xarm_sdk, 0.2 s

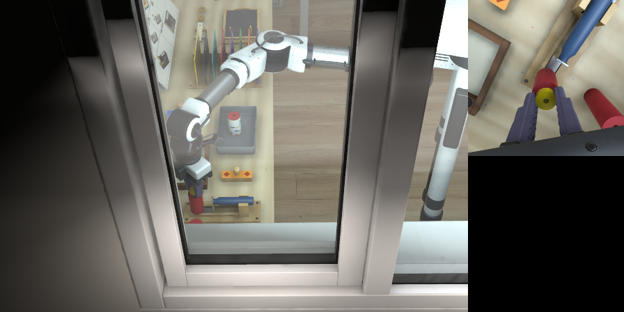R 703 408 99, -1 -1 -100, -87 49 1, 23. Base. Camera 176 1437 1433, 25 -64 -73, -95 -31 -6
arm.set_servo_cartesian([702.7, 408.4, 99.4, 179.5, -0.7, -119.3])
arm.set_gripper_position(177)
base.move(0.0, 0.0, 0.0)

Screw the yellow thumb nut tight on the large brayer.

arm.set_servo_cartesian([702.8, 408.3, 99.2, 179.5, -0.7, -119.3])
arm.set_gripper_position(3)
base.move(0.0, 0.1, 0.0)
